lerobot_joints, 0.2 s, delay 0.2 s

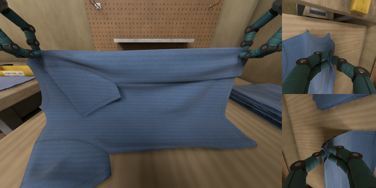R joints 72 85 -55 119 76 -73 -126, 492 -305 234, 48 1 -88, -88 -1 -48, 0, tips 0 -12 146, 12 4 145, -12 5 146. L joints 82 88 -67 120 -103 70 57, 490 310 235, 48 1 -88, 88 1 48, 3, tips 0 14 145, 12 -6 147, -12 -6 146. Torso joints 484. Base. Head 0 30. Camera 198 0 264, 87 0 -50, 0 -100 0
{"right_j1.pos": 72.4, "right_j2.pos": 85.4, "right_j3.pos": -55.2, "right_j4.pos": 119.3, "right_j5.pos": 75.7, "right_j6.pos": -73.0, "right_j7.pos": -125.6, "right_grip.pos": 0, "right_thumb_x.pos": 0.0, "right_thumb_y.pos": -12.5, "right_thumb_z.pos": 145.7, "right_index_x.pos": 11.5, "right_index_y.pos": 4.3, "right_index_z.pos": 145.3, "right_middle_x.pos": -11.5, "right_middle_y.pos": 5.3, "right_middle_z.pos": 145.9, "left_j1.pos": 81.9, "left_j2.pos": 87.7, "left_j3.pos": -66.9, "left_j4.pos": 119.9, "left_j5.pos": -103.2, "left_j6.pos": 69.9, "left_j7.pos": 56.7, "left_grip.pos": 2, "left_thumb_x.pos": 0.0, "left_thumb_y.pos": 14.1, "left_thumb_z.pos": 145.2, "left_index_x.pos": 11.5, "left_index_y.pos": -5.7, "left_index_z.pos": 147.1, "left_middle_x.pos": -11.5, "left_middle_y.pos": -5.6, "left_middle_z.pos": 145.5, "t1.pos": 483.5, "forward.pos": 0.0, "left.pos": 0.0, "turn_left.pos": 0.0, "pan.pos": 0.0, "tilt.pos": 29.9}

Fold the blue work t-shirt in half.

{"right_j1.pos": 71.0, "right_j2.pos": 81.9, "right_j3.pos": -56.5, "right_j4.pos": 114.9, "right_j5.pos": 71.7, "right_j6.pos": -70.6, "right_j7.pos": -126.7, "right_grip.pos": 0, "right_thumb_x.pos": 0.0, "right_thumb_y.pos": 21.1, "right_thumb_z.pos": 124.0, "right_index_x.pos": 11.5, "right_index_y.pos": -19.1, "right_index_z.pos": 131.9, "right_middle_x.pos": -11.5, "right_middle_y.pos": -20.6, "right_middle_z.pos": 131.6, "left_j1.pos": 80.0, "left_j2.pos": 83.9, "left_j3.pos": -67.8, "left_j4.pos": 115.2, "left_j5.pos": -107.1, "left_j6.pos": 67.5, "left_j7.pos": 56.1, "left_grip.pos": 0, "left_thumb_x.pos": 0.0, "left_thumb_y.pos": -19.2, "left_thumb_z.pos": 124.7, "left_index_x.pos": 11.5, "left_index_y.pos": 21.9, "left_index_z.pos": 130.2, "left_middle_x.pos": -11.5, "left_middle_y.pos": 18.0, "left_middle_z.pos": 131.7, "t1.pos": 483.5, "forward.pos": -0.1, "left.pos": 0.0, "turn_left.pos": 0.0, "pan.pos": 0.1, "tilt.pos": 29.9}
